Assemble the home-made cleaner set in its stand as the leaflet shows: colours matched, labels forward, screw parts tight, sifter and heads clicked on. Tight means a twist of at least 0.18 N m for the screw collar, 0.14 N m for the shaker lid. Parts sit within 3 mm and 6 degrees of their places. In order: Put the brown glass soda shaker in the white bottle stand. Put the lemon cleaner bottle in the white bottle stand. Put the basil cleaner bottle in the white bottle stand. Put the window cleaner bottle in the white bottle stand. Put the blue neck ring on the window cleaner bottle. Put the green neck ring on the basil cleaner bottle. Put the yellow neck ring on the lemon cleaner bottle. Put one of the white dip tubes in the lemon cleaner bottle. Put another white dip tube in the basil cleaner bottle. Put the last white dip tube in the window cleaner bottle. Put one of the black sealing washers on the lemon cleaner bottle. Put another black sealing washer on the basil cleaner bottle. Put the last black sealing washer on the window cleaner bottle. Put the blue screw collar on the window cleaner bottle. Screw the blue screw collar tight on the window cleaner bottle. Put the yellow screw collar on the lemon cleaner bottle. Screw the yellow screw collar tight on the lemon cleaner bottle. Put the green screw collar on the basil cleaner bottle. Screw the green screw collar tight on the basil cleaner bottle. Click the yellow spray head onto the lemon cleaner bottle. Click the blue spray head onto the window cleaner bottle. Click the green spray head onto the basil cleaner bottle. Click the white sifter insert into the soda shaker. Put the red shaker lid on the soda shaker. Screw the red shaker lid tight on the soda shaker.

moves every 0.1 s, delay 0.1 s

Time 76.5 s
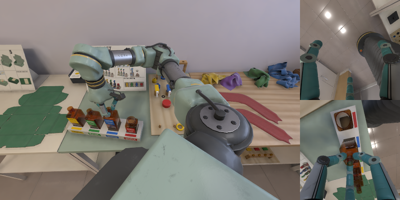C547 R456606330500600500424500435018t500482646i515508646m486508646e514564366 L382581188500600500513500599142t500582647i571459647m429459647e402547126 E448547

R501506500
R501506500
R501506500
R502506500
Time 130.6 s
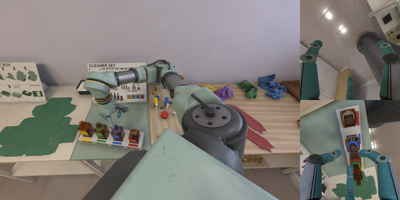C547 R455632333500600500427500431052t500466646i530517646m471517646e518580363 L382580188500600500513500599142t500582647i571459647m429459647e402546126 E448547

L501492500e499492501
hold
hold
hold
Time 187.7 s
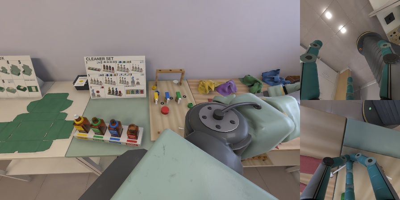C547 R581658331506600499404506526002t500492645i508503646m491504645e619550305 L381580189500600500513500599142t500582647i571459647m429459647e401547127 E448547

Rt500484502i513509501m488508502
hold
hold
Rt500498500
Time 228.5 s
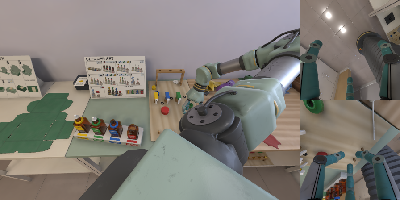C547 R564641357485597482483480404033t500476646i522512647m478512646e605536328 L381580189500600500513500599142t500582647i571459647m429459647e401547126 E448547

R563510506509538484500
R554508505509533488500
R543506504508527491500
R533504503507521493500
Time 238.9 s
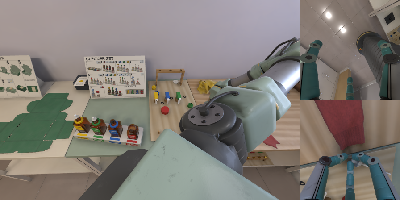C547 R587660357500600500432499427014t500485647i512508646m488508646e607540327 L381580189500600500513500599142t500582647i571459647m429459647e401547127 E448547

Ri500501500
hold
Rm500500501
Ri501500500
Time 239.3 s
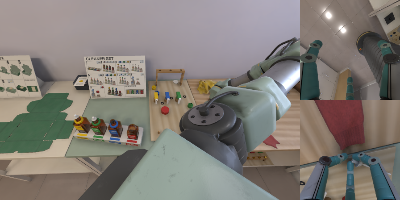C547 R587660357500600500432499427015t500485647i512509646m487509646e607540327 L381580189500600500513500599142t500582647i571459647m429459647e401547127 E448547

Ri501499501m499499501
hold
hold
R498499497
R496500496
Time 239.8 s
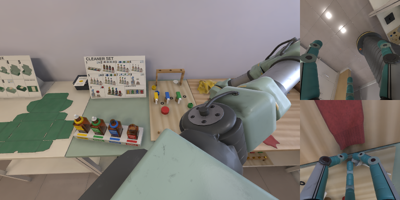C547 R587660357500600500432499427015t500485647i514508647m486508647e607540327 L381580189500600500513500599142t500582647i571459647m429459647e401547127 E448547

R496500496
hold
hold
hold
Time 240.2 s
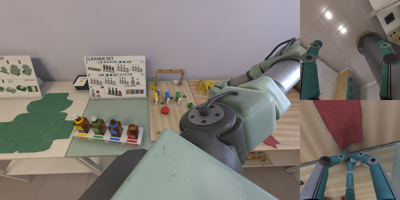C547 R586660356500600500432499427015t500485647i513508647m486508647e606540327 L381580189500600500513500599142t500582647i571459647m429459647e401547127 E448547

Rt500504500i496498500m504498500
Rt500505500i495497500m505497500
Rt500505500
Rt500502498i496498497m504498497
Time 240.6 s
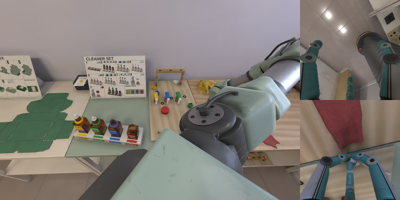C547 R586660356500600500432499427009t500489647i512506648m488506648e606540327 L381580189500600500513500599142t500582647i571459647m429459647e401547127 E448547

Rt500503497i492496494m508496494
Rt500501500i496499499m504499499
hold
Rt500498501i497500499m503501499
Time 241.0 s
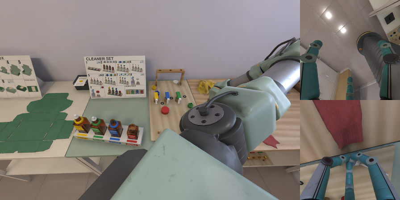C547 R586660356500600500432499427006t500491645i511504647m489504647e606540327 L381580189500600500513500599142t500582647i571459647m429459647e401547127 E448547

Rt500502498i492497495m508498495
Rt500500501i496500499m504500499
Rt500500501
R497492498500497501500i496501500m504501500
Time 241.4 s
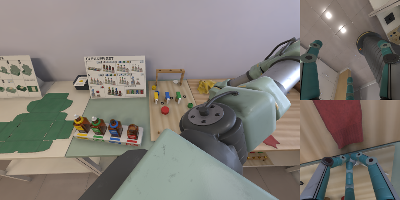C547 R586660356500600500432499427006t500491646i511504647m489504647e606540327 L381580189500600500513500599142t500582647i571459647m429459647e401547127 E448547

R490479497498492502500i495500499m505500499e504489491
R476466495496483507500i494500498m506500498e504484488
R458460492492471512500e503484490
R443459489491461517500i493499498m507500498e501490495
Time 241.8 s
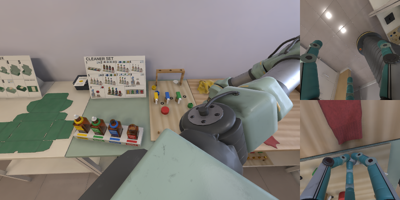C547 R582654355496600497440495420007t500491646i511505648m489505648e607536324 L381580189500600500513500599142t500582647i571459647m429459647e401547126 E448547

R433459488491455521500i493499497e499499501
R431459487493453524500i492499497m508499497
R430460488495453527500
R431460487497454529500i491499496m509499496
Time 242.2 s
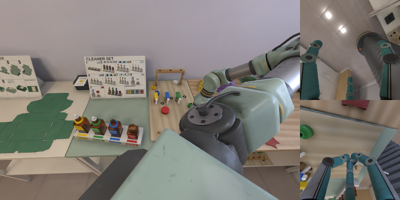C547 R561641351480596482486479403007t500491646i511505648m489506648e607536325 L381580189500600500513500599142t500582647i571459647m429459647e401547127 E448547

R431460487499455531500
R431460487501456533500i490499495m509498495
R431460487503458534500m510498495e492523517
R431460488505460536500e491526519
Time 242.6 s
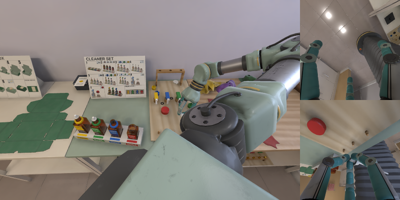C547 R538629347462586466540482410006t500491646i510505648m489505648e605541329 L381580189500600500513500599142t500582647i571459647m429459647e401547127 E448547

R431461487507462537500i489499495
R431460488509464539500m511498495
R431461487511466541500i489498495
R431461487512469542500i488498495m512498495
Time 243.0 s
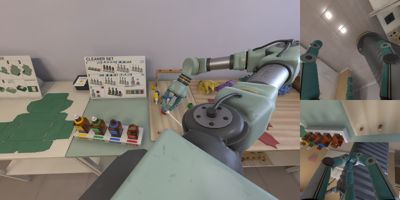C547 R515616342448570452575512435006t500491646i510505647m490505647e601549337 L381580189500600500513500599142t500582647i571459647m429459647e401547126 E448547

R431461487513471543500
R431461487514474544500i487498494
R431461487516476546500m513498494
R431461487517479546500
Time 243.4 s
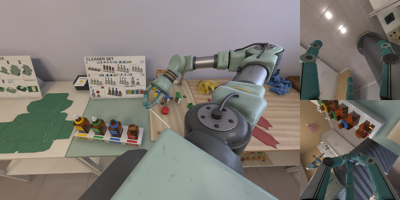C547 R493604338436550441575556466006t500491646i510505647m490505647e591555347 L381581189500600500513500599142t500582647i571459647m429459647e401547126 E448547

R432462487518482546500i486498494m514498494
R436464487517486544500m514498493
R442467488516489541500i486498493
R450473490514492536500i485498493m515498493
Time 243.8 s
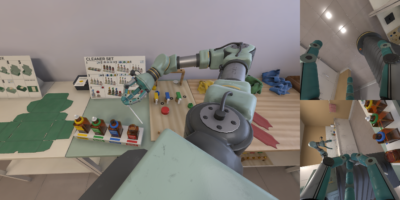C547 R471591334430528435543590492006t500491646i510505647m490505647e577558356 L381581189500600500513500599142t500582647i571459647m429459647e401547126 E448547

R458480492512495531500
R469489493509497523500m515498493
R481499495505499515500i484498492
R492505497503500507500m516498492
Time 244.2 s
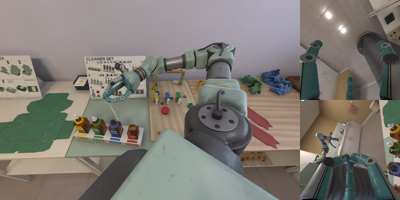C547 R458585331427513433512599506006t500491646i510505647m490505647e568561361 L382581188500600500513500599142t500582647i571459647m429459647e402547126 E448547

R498505499
hold
Ri483498492m517498492
Ri483498491
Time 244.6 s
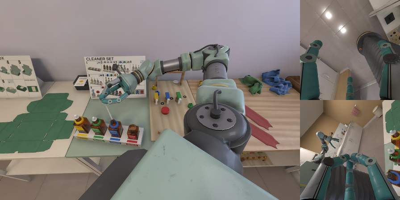C547 R456587331427511433508599507005t500491646i510505647m490505647e567561361 L382581188500600500513500599142t500582647i571459647m429459647e401547126 E448547

hold
Ri482498491m518498491
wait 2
Rm519498491
Ri481498490m519498490
R502498499
Rm520498490
hold
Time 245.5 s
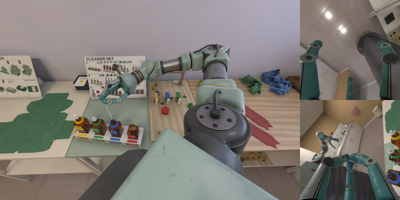C547 R456587331427511433508599507005t500491646i510505647m490505647e567561361 L382581188500600500513500599142t500582647i571459647m429459647e401547126 E448547

Ri480497490
hold
R501499500m521497489
hold
R501502500i479497489
R501506499
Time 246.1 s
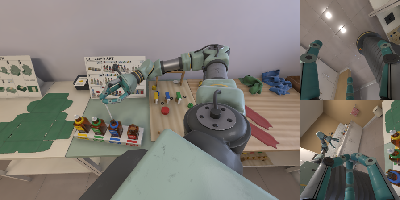C547 R457587331427511433508599507005t500491646i510505647m490505647e567561361 L382581188500600500513500599142t500582647i571459647m429459647e401547126 E448547

R500511499m522497489
R500516499i478497489
R501519499
R501521499i478497488m522497488
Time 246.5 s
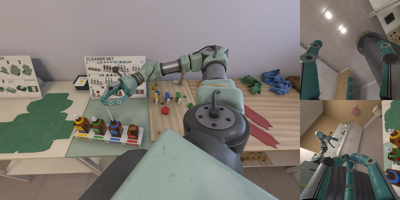C547 R456591331427511433508599507005t500491646i510505647m490505647e566563361 L382581188500600500513500599142t500582647i571459647m429459647e401547126 E448547

R501527499
R501534499i477497488m523497488e487510504
R501542499m523497487e485514504
R501546500i477497487
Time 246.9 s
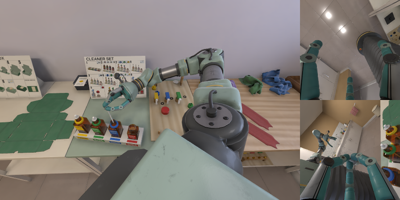C547 R456601331427511433508599507005t500491646i510505647m490505647e563566362 L382580188500600500513500599142t500582647i571459647m429459647e401547126 E448547

R501545500500500500500
R501542499i476497487m524497487
R501536499
R501529499
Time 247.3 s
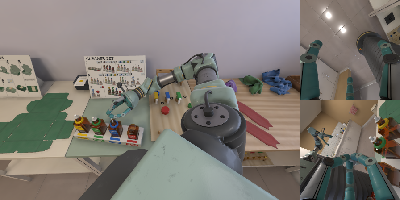C547 R456615331427510433508599507005t500491646i510505647m490505647e559572362 L382580188500600500513500599142t500582647i571459647m429459647e401547126 E448547

R501523499i476497486m524498486
R501518499
R501513499i475497486m525497486
R501508499
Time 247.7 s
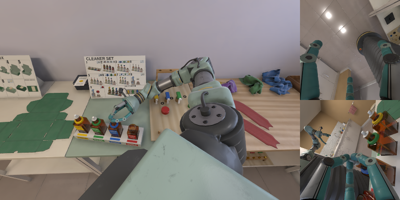C547 R457622331427511433508599507005t500491646i510505647m490505647e557575362 L382580188500600500513500599142t500582647i571459647m429459647e401547126 E448547

hold
hold
Ri474497485m526498485
hold
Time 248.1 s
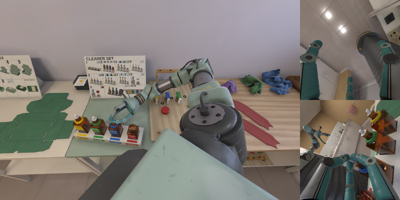C547 R456623331427511433508599507005t500491646i510505647m490505647e557576362 L382580188500600500513500599142t500582647i571459647m429459647e401547126 E448547

Rt500496500i478499486m522500486
Rt500487500i486504488m514505488
Rt500487500i489506488m511506488
Ri490506490m510506490
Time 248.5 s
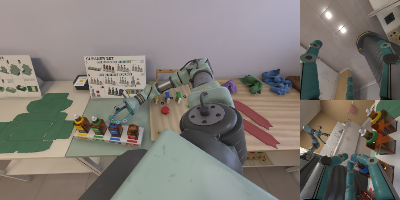C547 R456623331427510433508599507014t500480647i510508643m490508643e557576362 L382580188500600500513500599142t500582647i571459647m429459647e401547126 E448547

Ri492505493m508506493
Ri493505496m507505496
R504501503i495505498m505505498
R515499510504500497500i496505500m504505500
R529497519509499493500i498505501m502506501
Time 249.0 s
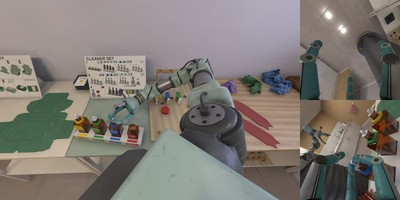C547 R456622331427510433508599507020t500477646i511510641m489511640e557576362 L382580189500600500513500599142t500582647i571459647m429459647e402547127 E448547

R546503526519497484500i499505502m501506502
R559512529528495476500i500505502m500506503
R565517529534493471500i508499504m492498504
R566520529537492469500i509497504m491496504
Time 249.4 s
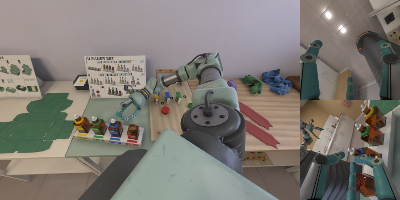C547 R470625338433536435523593528025t500477646i511515643m489517643e569564359 L382580188500600500513500599142t500582647i571459647m429459647e401547126 E448547

R565521528537491468500i508497503m492496503
R564522529536490467500i504498501 L500499499
R565524530536489465500m498499500
R566525531535488464500
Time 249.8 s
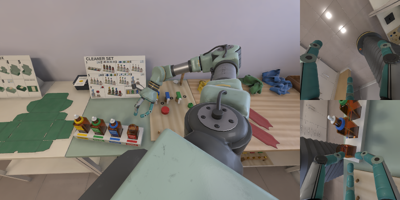C547 R491633347459578452546563563030t500477646i520512646m481512647e578559356 L381580189500600500513500599142t500582647i571459647m429459647e401547126 E448547

R565524530534487463500
R563523529532487464500
R553519524526489469500
R541515518520491475500
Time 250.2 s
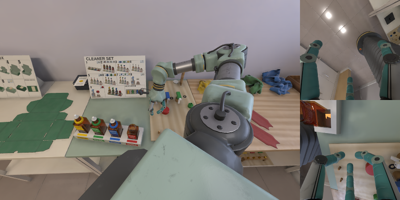C547 R513642358498598482551516585030t500477646i520511646m480512646e578558356 L381580189500600500513500599142t500582647i571459647m429459647e401547126 E448547

R526509511513494484500
hold
R505501501503499496500
hold
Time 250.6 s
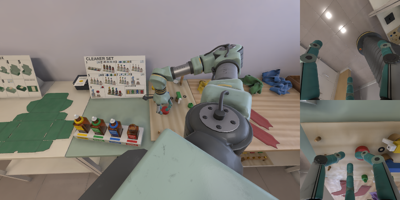C547 R522645362516599497546495588030t500477646i520511646m480512646e576559356 L381580189500600500513500599142t500582647i571459647m429459647e401547126 E448547

R501499499
hold
Rt500499501i501501501m498501501
Rt500487504i512507504m488507504
Rt500469505i529517505m471517505
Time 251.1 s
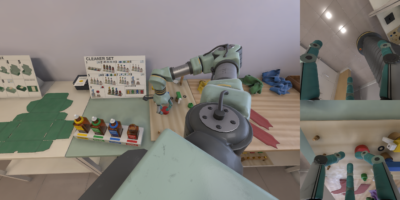C547 R522645362517598497546494588032t500476647i521512647m479512647e576559357 L381580189500600500513500599142t500582647i571459647m429459647e401547126 E448547

Rt500452501i540523501m461523501
Rt500458497i540523496m461522496
Rt500474496m474515495
Rt500486496
